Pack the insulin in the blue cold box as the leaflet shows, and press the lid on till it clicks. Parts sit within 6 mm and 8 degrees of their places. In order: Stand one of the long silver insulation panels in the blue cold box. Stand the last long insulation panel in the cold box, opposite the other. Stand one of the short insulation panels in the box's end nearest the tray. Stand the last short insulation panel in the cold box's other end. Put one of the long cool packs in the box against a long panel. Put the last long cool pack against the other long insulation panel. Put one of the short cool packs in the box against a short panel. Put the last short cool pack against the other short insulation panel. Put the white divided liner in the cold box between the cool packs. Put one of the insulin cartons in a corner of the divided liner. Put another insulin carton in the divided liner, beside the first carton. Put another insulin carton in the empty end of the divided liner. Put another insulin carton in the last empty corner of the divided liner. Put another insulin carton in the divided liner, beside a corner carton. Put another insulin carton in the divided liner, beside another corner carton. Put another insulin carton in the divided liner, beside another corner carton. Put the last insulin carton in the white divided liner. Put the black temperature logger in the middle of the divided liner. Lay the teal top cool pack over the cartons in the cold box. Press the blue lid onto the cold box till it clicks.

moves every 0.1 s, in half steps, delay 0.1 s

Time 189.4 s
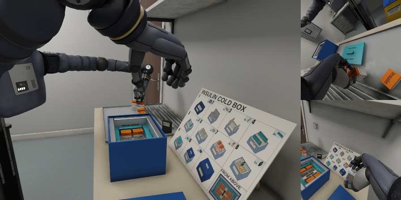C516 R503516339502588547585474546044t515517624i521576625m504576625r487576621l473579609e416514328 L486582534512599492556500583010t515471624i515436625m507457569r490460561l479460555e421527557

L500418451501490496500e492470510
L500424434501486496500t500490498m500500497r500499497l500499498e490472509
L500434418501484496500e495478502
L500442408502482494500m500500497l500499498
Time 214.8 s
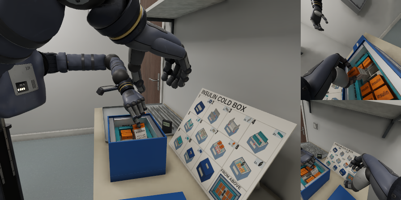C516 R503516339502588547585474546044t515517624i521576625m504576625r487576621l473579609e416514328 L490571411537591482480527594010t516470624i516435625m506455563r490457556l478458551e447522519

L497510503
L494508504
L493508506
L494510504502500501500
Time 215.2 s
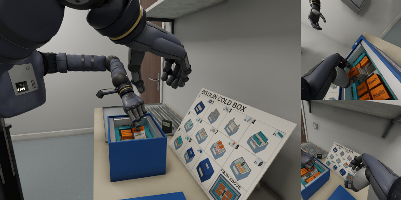C516 R502516339502588547585474546044t515517624i521576625m504576625r487576621l473579609e416514328 L489573412537591482480527594010t516470624i516435625m506455563r490457556l478458551e447524520

L501510496508500507500
L508508490513500511500
L507504492510500508500
L503502497
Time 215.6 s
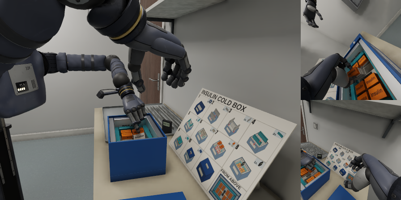C516 R502516339502588547585474546044t515517624i521576625m504576625r487576621l473579609e416514328 L489576411533593487478521595010t516470624i516435625m506455563r490457556l478458551e448522517

hold
hold
hold
hold
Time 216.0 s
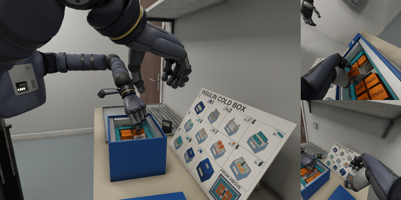C516 R502516339502588547585474546044t515517624i521576625m504576625r487576621l473579609e416514328 L490576411532594488478520596010t516470624i516435625m506455563r490457556l478458551e448521516

L508508490511500511500
L517518483522500521500
L516520481522500521500
L510520487515500517500t500493498i500507498
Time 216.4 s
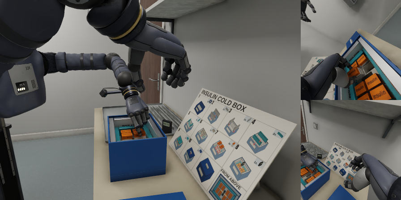C516 R502516340502588547585474546044t515517624i521576625m504576625r487576621l473579609e416514328 L491578410524597496477510597010t516470624i516435625m506455563r490457556l478458551e450519509

L504510495509500510500t500498499i500502499
Lt500501500i500499500
L499498502t501502500i501498500
Lt500503500i500497500
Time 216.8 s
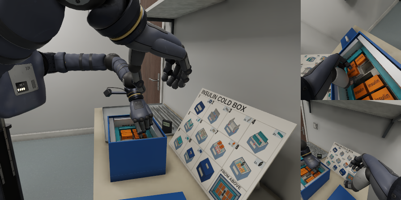C516 R503516339502588547585474546044t515517624i521576625m504576625r487576621l473579609e416514328 L493581408516599503477500597012t516471624i515434625m506455563r490457556l478458551e451520503

Lt500503500i500497500
Lt500504500i500498500m500500502r500501501l500501501
L500500500t500503500m500501506r500500503
Lt499502500r500501504l501502505
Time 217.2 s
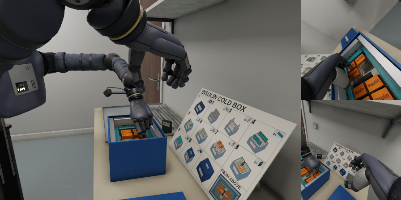C516 R502516339502588547585474546044t515517624i521576625m504576625r487576621l473579609e416514328 L492581408516599503477501597017t516475624i516430625m506455563r490457556l478458551e451520503

Li499500500m500500506r500503504l501501503
L500496500t499503500i499497500m500500506r500502506l500500504
L499476504500498500500l500501504
L500454511500494500500r500500504l501501504e496468516
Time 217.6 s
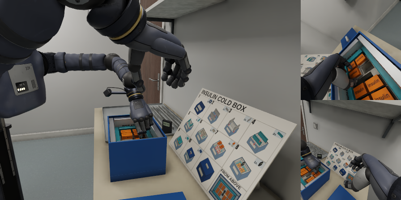C516 R502516339502588547585474546044t515517624i521576625m504576625r487576621l473579609e416514328 L493581408516599503477501597019t515477624i515430625m506456571r490460561l478460555e451520503

L500442528500484500500e493456529
L500440545499476502500m500500501e488452541
L498452559499470504500r500500501l500500501
L499466568499466504500
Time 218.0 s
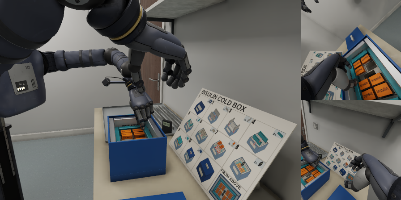C516 R502516339502588547585474546044t515517624i521576625m504576625r487576621l473579609e415514328 L492569414515599505466501594022t515479624i515427625m506456573r490460565l479461559e449511508

L502478572499464504500
L501486569499464504500
L500494571499462504500e479482548
L500498571499462504500
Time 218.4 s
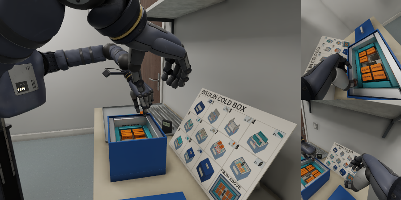C516 R502516339502588547585474546044t515517624i521576625m504576625r487576621l473579609e416514328 L492564429511599506442501582022t515479624i515427625m506457574r490460566l478461560e445506521

L500500571499464504500
L500504571499464504500
L500506571497462501500
L501508569497462501500e475498542
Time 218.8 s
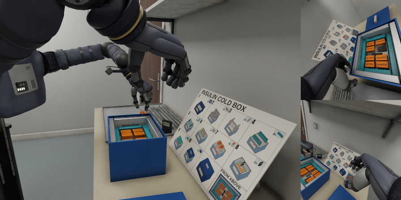C516 R502516339502588547585474546044t515517624i521576625m504576625r487576621l473579609e416514328 L492564445507600507421501562022t515479624i515427625m506457574r490460566l478461560e440505531

L501510569497464503500
L500510571497464503500
L500512571497464501500
L500514571497464501500
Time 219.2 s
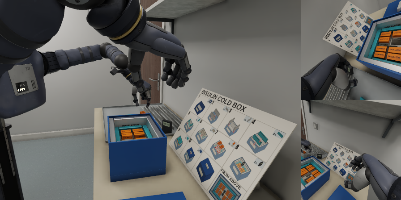C516 R502516339502588547585474546044t515517624i521576625m504576625r487576621l473579609e416514328 L492566461504600506407501537022t515479624i515427625m506457574r490460566l478461560e434506541

L500514571497464501500e478508530
L500516571497464501500e476504529
L500518571497462501500
L498520570497462501500
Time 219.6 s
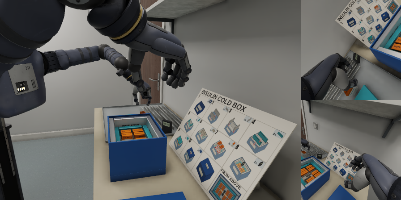C516 R502516339502588547585474546044t515517624i521576625m504576625r487576621l473579609e416514328 L492569477502600504400501509022t515479624i515427625m506457574r490460566l478461560e429508548

L498526572497464501500
L500532571497464501500
L500542565498468499500
L500546554498472499500e485512516
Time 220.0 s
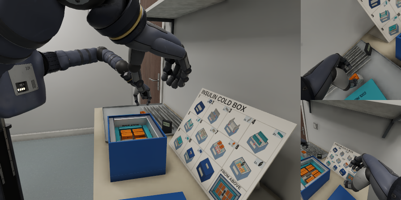C516 R502516339502588547585474546044t515517624i521576625m504576625r487576621l473579609e416514328 L492575492500600501402500481022t515479624i515427625m506457574r490460566l478461560e423512554

L499540534498482499500
L501526513
L499514502500498500500
L498504499
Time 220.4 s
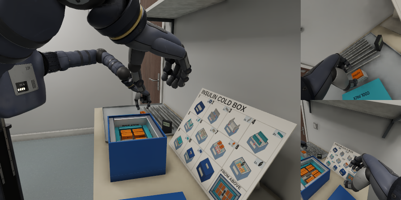C516 R502516339502588547585474546044t515517624i521576625m504576625r487576621l473579609e416514328 L492583500501600500406501467022t515479624i515427625m506457574r490460566l478461560e421515556

hold
hold
hold
L501512498
L502524494t500497500i500503500
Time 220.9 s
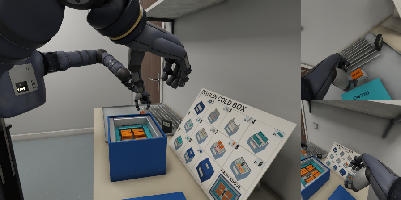C516 R502516339502588547585474546044t515517624i521576625m504576625r487576621l473579609e416514328 L492584500501600500406500467022t515479624i515427625m506457574r490460566l478461560e422515556

L501526496t500496500r500500499
L500522500t501492499i501507499m500500498r500500497l501499498
L498514499t500499500i500501500m499500500r500499500l501500500
Lt500496499i500504499m500500499r500499500l500500499
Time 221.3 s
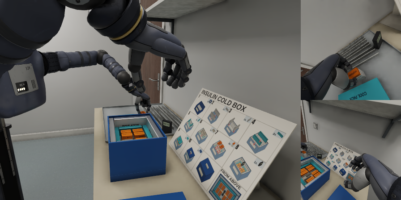C516 R503516339502588547585474546044t515517624i521576625m504576625r487576621l473579609e416514328 L492589500500600500406500467017t515475624i515430625m507457574r490460565l479461559e423517555

L500500500t500502501i500497501m500500501r500500502l500500501
Lt500498501i500502501m500500501
Lt500497501i500502501
Lt500494500i500505500
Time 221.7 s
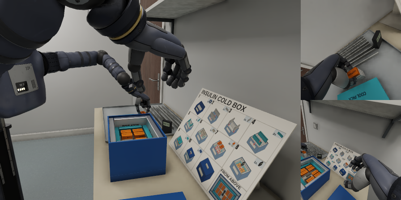C516 R502516339502588547585474546044t515517624i521576625m504576625r487576621l473579609e416514328 L492590500501600500406500467014t515474625i515431626m506457574r490460566l479461559e423517555

Lt500494500i500506500
Lt500497499i500503499
Lt500493498i500507498m500500499r500500498l500500499
Lt500489496i501511496m500500497r500500497l500500497
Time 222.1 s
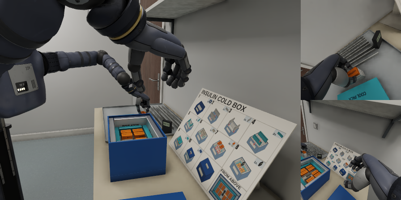C516 R502516339502588547585474546044t515517624i521576625m504576625r487576621l473579609e416514328 L492590500501600500406500467011t515471625i515434626m506457574r490460566l479461559e423517555

Lt501489497l501500497
L500496500t501489497m500500497r500500497
L499474497m500500497r500500497l501499498
L498448493500502500500i502510498m500500497l501500498
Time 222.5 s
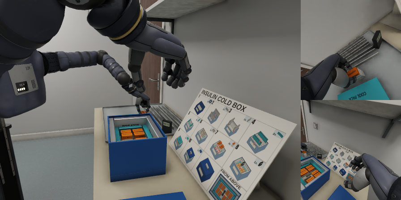C516 R502516339502588547585474546044t515517624i521576625m504576625r487576621l473579609e416514328 L492589500500600500406500467009t515470624i515435625m506457571r490460563l479461556e423517555

L498426484500508500500m500500497r500500497l500500498
L496410473501516498500m500500497l500500498e493464502
L493412458500524496500e497466497
L493422446498530495500m500500497r500499497l500499498e500472496
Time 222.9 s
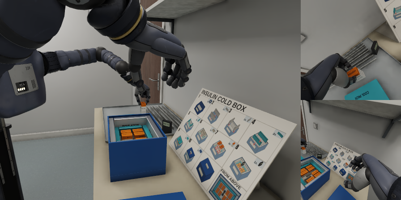C516 R502516339502588547585474546044t515517624i521576625m504576625r487576621l473579609e416514328 L492572495502600500403502475009t515470624i516435625m506456567r490460560l479460554e422512556

L492434437498532495500
L491446434498534495500
L492456432495538496500m500499498r500499499l500499499
L494462433495538496500
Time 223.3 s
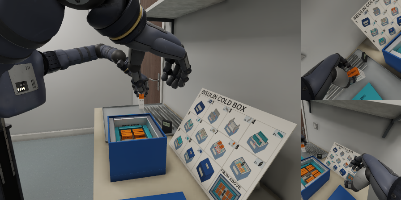C516 R502516339502588547585474546044t515517624i521576625m504576625r487576621l473579609e416514328 L490558481506600497400506501009t515470624i516435626m506456564r490459557l479459552e423507554

L491470434496536494500e512488485
L491476434494536493500r499499499e513490484
L491480434493538495500e513492484
L493482435493538497500
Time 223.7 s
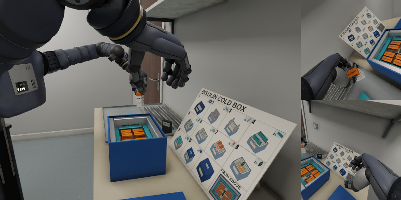C516 R502516339502588547585474546044t515517624i521576625m504576625r487576621l473579609e416514328 L488552466508599492405510529010t515470624i516435626m506455563r490458557l478458551e425504551

L493484435493536497500
L494488433493536497500
L492490432494536498500
L493490435493536497500
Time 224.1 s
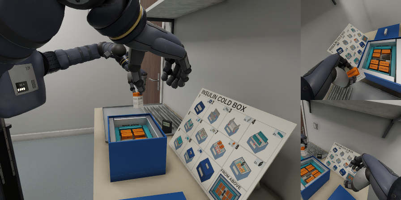C516 R502516339502588547585474546044t515517624i521576625m504576625r487576621l473579609e416514328 L487549451507599485417514554010t515470624i516435626m506455563r490458556l478458551e430504546

L493494435493538497500e525504469
L493496435493538497500e526504465
L494498433492536499500
L494502433494536500500
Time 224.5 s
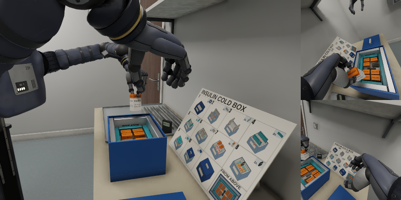C516 R502516339502588547585474546044t515517624i521576625m504576625r487576621l473579609e416514328 L485547436503598479436518574010t515470624i516435626m506455563r490458556l478458551e435505539

L494506433494536500500
L493514435491536501500
L493526435491536501500
L494538438493534502500
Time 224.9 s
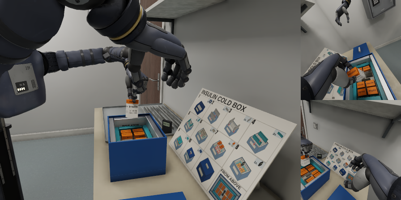C516 R502516339502588547585474546044t515517624i521576625m504576625r487576621l473579609e415514328 L484550421496596473458522588010t515470624i516435626m506455563r490458556l478458551e442511529

L496552451496528500500e520548454
L498560467496520499500e514542465
L498548484498510499500
L498530495
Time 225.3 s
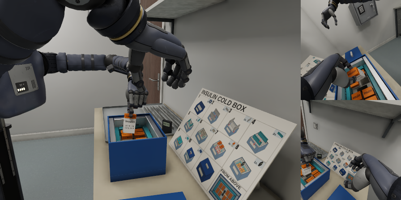C516 R503516339502588547585474546044t515517624i521576625m504576625r487576621l473579609e416514328 L483561411490595472475525594010t515470624i516435626m506455563r490458556l478458551e447522519

L500512500
L499504502t503489497i501510497r500499499
hold
hold
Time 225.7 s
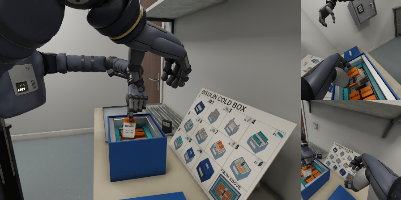C516 R502516339502588547585474546044t515517624i521576625m504576625r487576621l473579609e416514328 L483564411490595472476525594010t516470624i516435625m506455563r490457556l478458551e447524518

hold
L500516500496500500500t500489497
L500534500493500502500
L499538497
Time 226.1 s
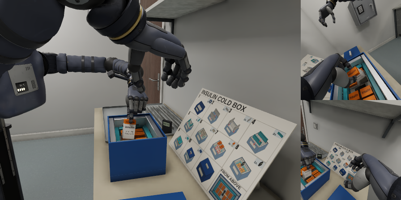C516 R502516339502588547585474546044t515517624i521576625m504576625r487576621l473579609e416514328 L483566410490595470476527593010t517470624i515435625m506455563r490457556l478458551e447526518

L500530496
L498520495
L498512499
L500510504
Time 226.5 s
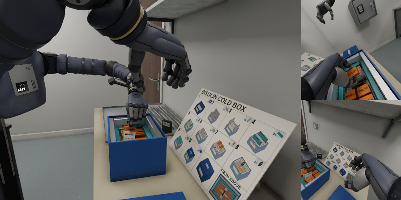C516 R503516339502588547585474546044t515517624i521576625m504576625r487576621l473579609e416514328 L483572410490594469475528593010t516470624i515434625m506455563r490457556l478458551e447530518

L503510508
L503510508
L504508506501500498500
L500508496508500497500
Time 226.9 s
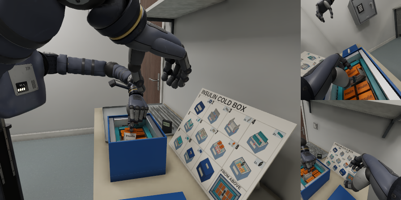C516 R503516339502588547585474546044t515517624i521576625m504576625r487576621l473579609e416514328 L483574411490594469475528593010t516470624i515434625m506455563r490457556l478458551e447532518

L494510487517500496500
L494506489512500496500
L499502497505500498500
hold
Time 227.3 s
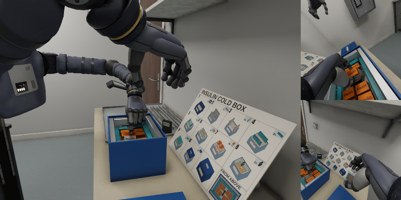C516 R502516339502588547585474546044t515517624i521576625m504576625r487576621l473579609e416514328 L483576409492597476476521595010t516470624i515434625m506455563r490457556l478458551e448529515

L499498502
L499500497503500499500e501488496
L493508484515500495500e508470475
Re498500499 L489518474527500491500e513456451
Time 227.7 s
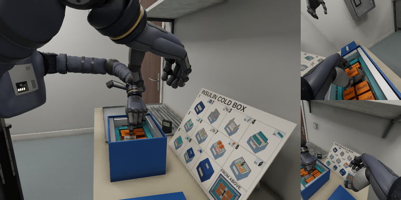C516 R503516340502588547585474546044t515517624i521576625m504576625r487576621l473579609e416514328 L483576409493598479476519595010t516470624i515434625m506455563r490457556l478458551e448528515

L491522475528500489500
L495520481521498491500t500492498i501508498
L497510490510498495500t500497499i500503499
L498502499503500499500t500501500i500499500
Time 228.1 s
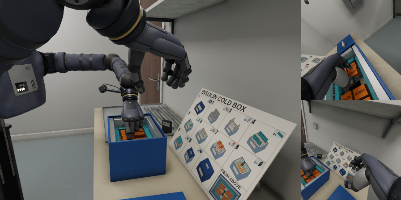C516 R502516339502588547585474546044t515517624i521576625m504576625r487576621l473579609e416514328 L481581405500600497477503597010t515470624i515434625m506455563r490457556l478458551e450520505

Lt500502500i500498500
Lt500503500i500497500
Lt500503500i500497500
Li500497500
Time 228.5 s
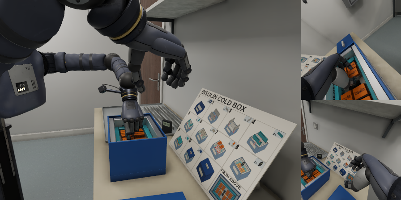C516 R502516339502588547585474546044t515517624i521576625m504576625r487576621l473579609e416514328 L481581405500600497477503597014t515473624i515432625m506455563r490457556l478458551e451520504

hold
hold
hold
L500496500t500505500i500496500m500501502r500501502l500501502
L504478501t500514500i500488500m500501506r500502504
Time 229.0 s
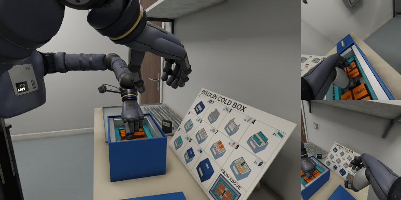C516 R502516339502588547585474546044t515517624i521576625m504576625r487576621l473579609e416514328 L481581405500600497477503597017t515474624i515429625m506455563r490457556l478458551e451520504

L510458502500498500500t500517500i500486500m500502507r500501503l501502505
L528446506503494499500m500501507r500501506l500501503
L546442509502492501500m500500505
L564450517500488500500t500502500m500499504r500500504l500500502e498478493
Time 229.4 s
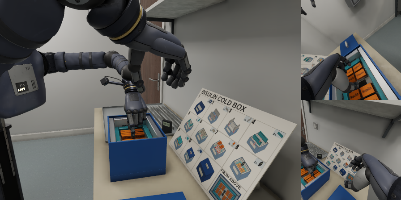C516 R502516339502588547585474546044t515517624i521576625m504576625r487576621l473579609e416514328 L486571406500600498474502597039t515491624i515415625m506458571r490459561l478460556e450517504

L579462524500484500500r500500502
L588474534500480500500r500500502
L589486541500478500500l501500502
L585496553503476499500
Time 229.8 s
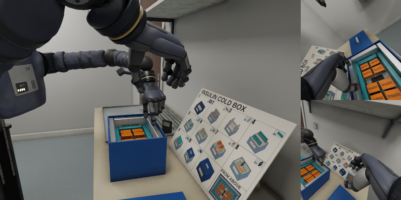C516 R502516339502588547585474546044t515517624i521576625m504576625r487576621l473579609e416514328 L503564412500600498462502592041t515492624i515415625m506457574r490459565l478460557e450514502

L578504563503476499500r500501501e498500506
L568510572500476500500l500500501e498500516
L559514581500474500500
L545518588501474498500
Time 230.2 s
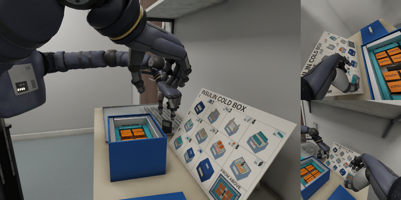C516 R502516339502588547585474546044t515517624i521576625m504576625r487576621l473579609e415513328 L520565427500600498445501584041t515492624i515415625m506456574r490460566l479460559e451515502

L534522593503476499500
L520524596502478501500
L510528596500478500500e482504568
L501532595500480500500e480502567
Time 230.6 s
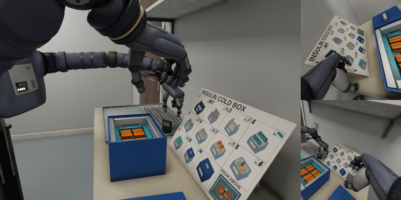C516 R503516339502588547585474546044t515517624i521576625m504576625r487576621l473579609e415513328 L526570448500600499431501572041t515492624i515415625m506456574r490460566l478460559e449517513

L497536591500482500500e477504564
L492544576500484500500
L490548558502488501500
L493540534
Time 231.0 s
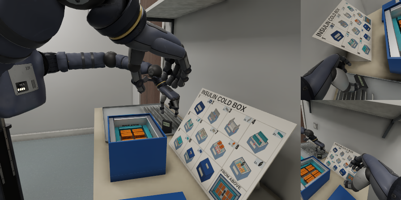C516 R502516339502588547585474546044t515517624i521576625m504576625r487576621l473579609e415513328 L525579466500600499422501562041t515492624i515415625m506456574r490460566l478460559e444518527

L497524512
L499512502500500500500
hold
hold
